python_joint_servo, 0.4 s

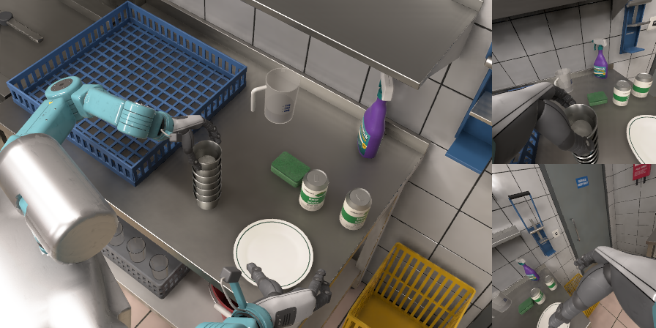R joints 87 82 -19 137 93 -87 117, 382 -265 1292, 46 70 -54, 79 -60 -11, 96, tips 15 -12 123, 21 106 124, 4 106 125. L joints 72 50 -50 135 47 -98 106, 485 175 1077, 25 -43 -87, -86 -50 -1, 74, tips 15 -3 124, 21 -92 125, 4 -93 125. Torso joints 294. Camera 55 -575 2162, 36 49 -79, 84 -54 4
right.servo_j([1.519, 1.436, -0.339, 2.396, 1.619, -1.512, 2.043])
right.gripper.move(0.096)
right.move_thumb(0.015, -0.012, 0.123)
right.move_index(0.021, 0.106, 0.124)
right.move_middle(0.004, 0.106, 0.125)
left.servo_j([1.262, 0.881, -0.874, 2.362, 0.821, -1.714, 1.855])
left.gripper.move(0.074)
left.move_thumb(0.015, -0.003, 0.124)
left.move_index(0.021, -0.092, 0.125)
left.move_middle(0.004, -0.093, 0.125)
torso.move(0.294)

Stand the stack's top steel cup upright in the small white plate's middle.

left.gripper.move(0.062)
left.move_thumb(0.014, -0.006, 0.124)
left.move_index(0.021, -0.084, 0.125)
left.move_middle(0.004, -0.085, 0.125)
